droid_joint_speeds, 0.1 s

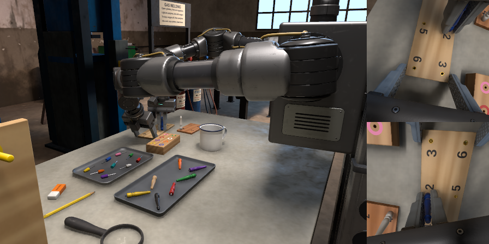R joints 97 15 -113 73 -71 13 40, 612 -179 23, 0 0 -100, 95 31 0, 11. L joints 84 -1 -96 51 -55 17 58, 632 -81 17, 2 -53 -85, -100 -3 0, 75. Torso joints 654. Base. Camera 55 825 397, 40 -87 -29, -91 -42 0

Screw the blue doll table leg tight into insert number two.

[0.03, -0.01, -0.09, 0.00, 0.07, 0.08, 2.07, 0.92, 0.00, 0.00, 0.00, 0.00, 0.00, 0.00, 0.00, 0.37, 0.001, 0.000, 0.000, 0.00]
